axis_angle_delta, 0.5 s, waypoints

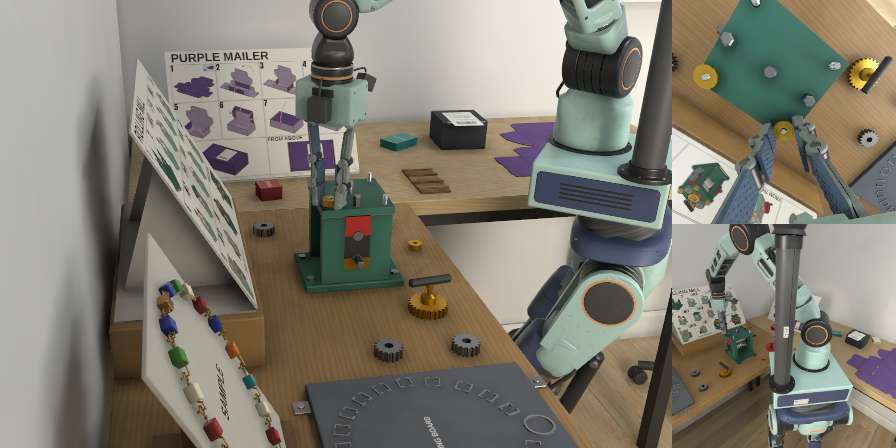R 369 397 173, 0 0 -100, -100 2 0, 24. Base. Camera -116 1446 633, 37 -83 -41, -91 -42 3

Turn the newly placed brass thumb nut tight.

position: 0.0 -0.1 0.0; rotation: 0.02 0.04 -1.00 0.2; gripper: 3.5
base: 0.0 0.0 0.0
